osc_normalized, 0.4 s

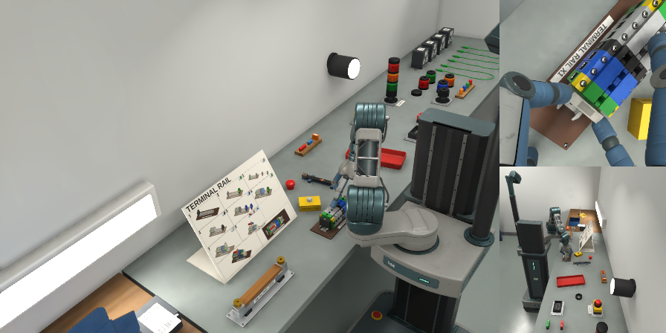R -56 -324 856, 33 -3 -95, 2 -100 4, 38, tips 0 -28 155, 98 0 156, 0 29 156, -97 0 156. Base. Camera 1199 433 2015, -58 -59 -56, -66 74 -9

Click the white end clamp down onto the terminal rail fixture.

[0.002, 0.003, -0.065, 0.000, 0.000, 0.000, 0.71, 0.000, 0.000, 0.000, -0.006, 0.000, 0.000, 0.000, 0.000, 0.012, 0.000, 0.000, 0.000, -0.001, 0.000, 0.001]
